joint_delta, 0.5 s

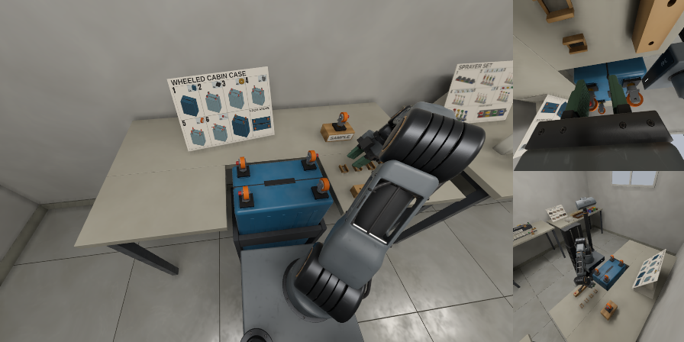R joints 42 31 89 20 81 39, 429 -249 100, -1 47 -88, -100 -3 -1, 34. Torso joints 389. Base. Head -5 52. Camera 15 159 609, 61 -6 -79, -9 -100 0

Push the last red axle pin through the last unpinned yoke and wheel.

R527417590286271549500 B500500500 E500500
